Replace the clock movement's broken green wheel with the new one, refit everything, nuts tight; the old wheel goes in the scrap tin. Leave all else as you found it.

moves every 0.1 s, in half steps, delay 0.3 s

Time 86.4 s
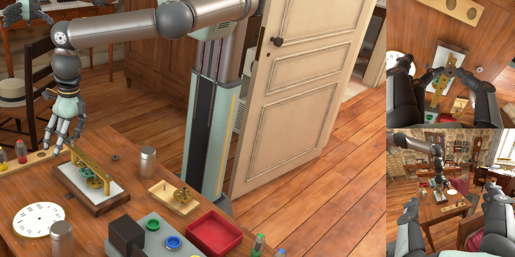C531 R364603582534507406407491466126t500425645i523574647m500574647r477574647e407602689 L424656488500600500548500588021t500520644i523422645m500481646r477413641e494564493

hold
L511488520500528500500e502482500
Re494496497 L516482541500558500500e505460495
L520496556500578502500e505466497
L525518564500590500500e498480500
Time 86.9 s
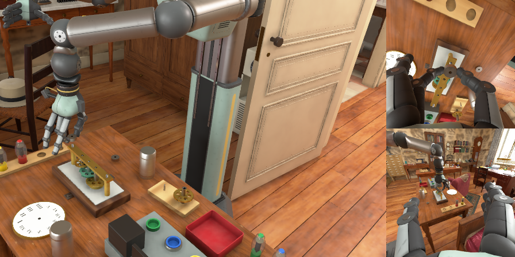C531 R364603582534507406406491466126t500425645i523574647m500574647r477574647e407602690 L424656488500600500551500586021t500520644i523422645m500481646r477413641e495562492

L525536562500596500500
L522548556502598502500
L522556554502598500500
L522554552500596500500
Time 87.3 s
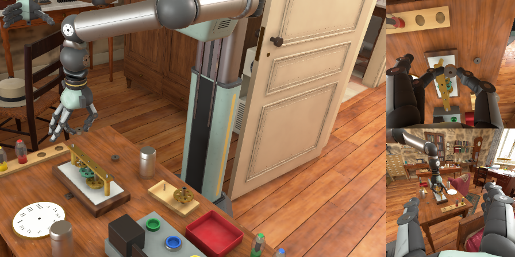C531 R364603582534507406406491466126t500425645i523574647m500574647r477574647e407601690 L428657500500600499591500541021t500520644i523422645m500481646r477413641e495556492

L522554554500596502500
L522556556502598502500
L520554552502594502500
L519548545500584502500e474510524
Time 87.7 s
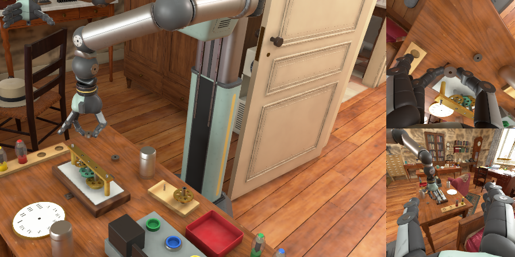C531 R364603582534507406406491466126t500425645i523574647m500574647r477574647e407601690 L431668510501600500598499479021t500520644i523422645m500481646r477413641e494559493

L513538532500558502500e474510522
L507530517500530500500
L505526507500512500500
L504524501e499526504
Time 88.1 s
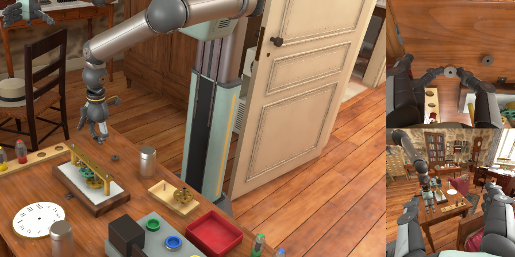C531 R364603582534507406406491466126t500425645i523574647m500574647r477574647e407602690 L436681522500600500556500417021t500520644i523422645m500481646r477413641e488562499

L504514499e502522500
Lt500488496m500520492r500499499
L502500500t500496499m500507498r500499500
Lt500501500m500500501
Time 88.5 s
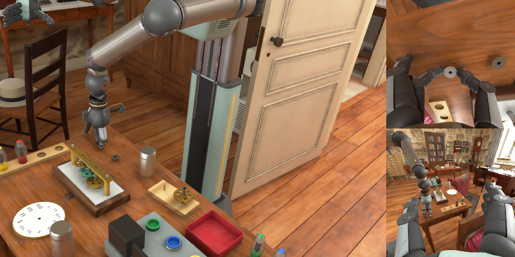C531 R364603582534507406406491466126t500425645i523574647m500574647r477574647e407602690 L436686524500600500549500413021t500520644i523422645m500481646r477413641e487566500

Lm500499500r500499499
Lt500501500
Lt500501500m500499499
Lt500503500m500498499
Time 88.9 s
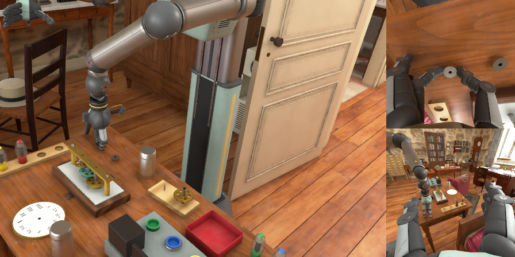C531 R364603582534507406406491466126t500425645i523574647m500574647r477574647e407601690 L436687524500600500549500413023t500521645i523422645m500480647r477414642e488567499

Lt500508500i500492496m500494499r500494497
Lt500509500i500486493m500494500r500489493
Lt500510501i500486492m500496501r500488491
Lt500508501i500487491r500490492
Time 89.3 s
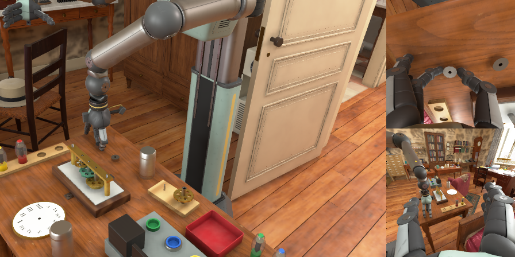C531 R364603582534507406406491466126t500425645i523574647m500574647r477574647e407601690 L436687524500600500549500413026t500522644i523422645m500478646r477413641e488567499

Lt500506501i500488491r500493494
Lt500505501
Lt500502500i500493495m500503499r500497498
Lt500492499i500501500m500513497r500501501
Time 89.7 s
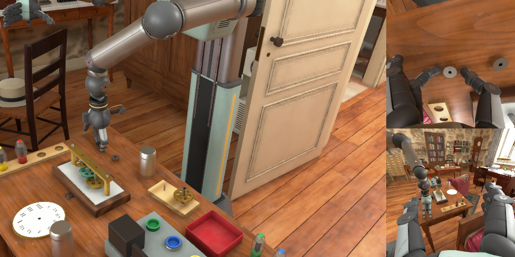C531 R364603582534507406406491466126t500425645i523574647m500574647r477574647e407601690 L436687524500600500549500413039t500530645i523406636m500473647r477401632e488567499

L504498501t500485496i500505504m500522492r500506505
L504488501t500481495i500508506m500524491
L502478500t500503501i500497498m500489503r500498498
L500468500t500509502i500494495m500482504r500495496
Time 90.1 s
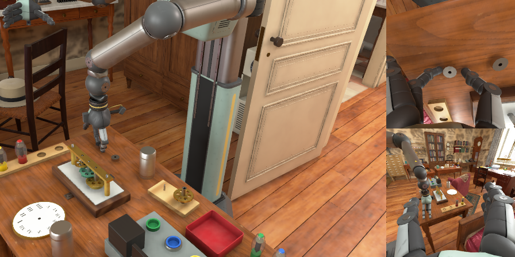C531 R364603582534507406406491466126t500425645i523574647m500574647r477574647e407601690 L436687524500600500549500413025t500526644i523402633m500483644r477400631e488567499

L502466500t500511502m500480504
L502476500t500507501m500489501
Lt500503500m500498500
Lt500500499i500496497m500503499
